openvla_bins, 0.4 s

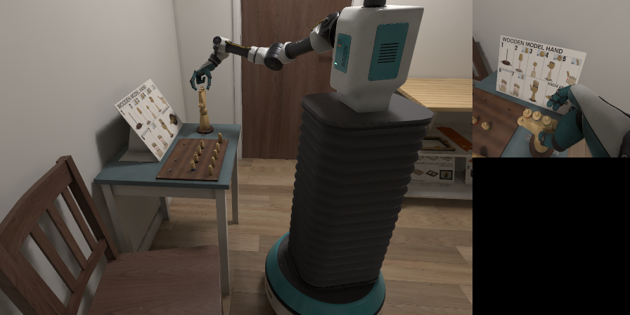R -178 -360 1456, 0 100 -2, -100 0 6, 49, tips 15 15 124, 24 79 125, 7 79 125, -10 40 65, -21 39 59. Base. Camera 1366, -2 -87 -50

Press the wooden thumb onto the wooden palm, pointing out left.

137 126 89 169 129 126 131 128 128 128 128 128 128 128 128 128 128 128 128 128 128 128 128 128 128
